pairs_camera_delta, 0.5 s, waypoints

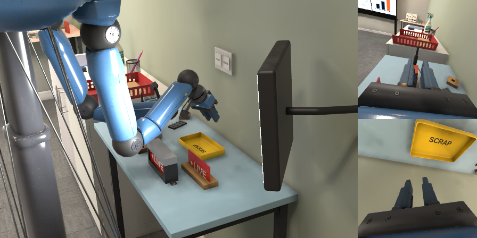R 130 -7 1696, 44 58 69, -76 -16 63, 25. L -126 -82 1910, -39 -21 90, 91 -20 35, 20. Base. Camera 824, -5 -92 -38

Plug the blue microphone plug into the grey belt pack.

done
